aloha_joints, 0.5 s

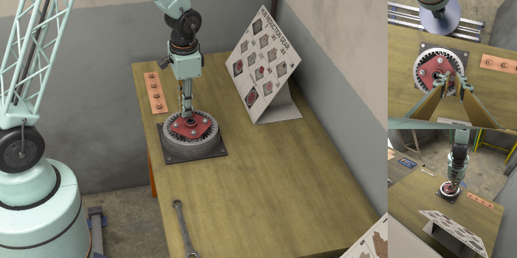R joints 67 24 128 0 28 -161, 254 -520 899, 0 0 -100, 100 6 0, 17. Torso joints 29. Camera -1043 -289 1938, 74 -15 -65, -21 -98 -1
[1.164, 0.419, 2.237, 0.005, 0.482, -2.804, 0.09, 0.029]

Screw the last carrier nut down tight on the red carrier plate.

[1.160, 0.424, 2.228, 0.011, 0.490, -2.017, 0.07, 0.029]
